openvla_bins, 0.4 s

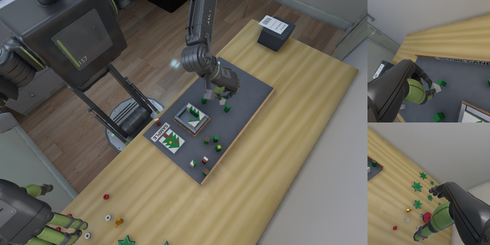R -251 177 368, 4 40 92, 77 58 -28, 96, tips 15 -12 123, 21 106 124, 4 106 125, -13 107 122, -28 104 102. L 145 -93 645, 3 39 92, -99 13 -2, 4, tips 15 -33 125, 16 -60 125, 7 -43 69, -10 -41 61, -21 -40 55. Base. Camera 672, -4 -40 -92

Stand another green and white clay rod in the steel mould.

128 129 128 128 128 128 255 128 128 128 128 128 128 128 128 128 128 128 128 128 128 128 56 156 115 124 91 41 0 128 128 128 128 128 128 128 128 128 128 128 128 128 128 128 128 128 128
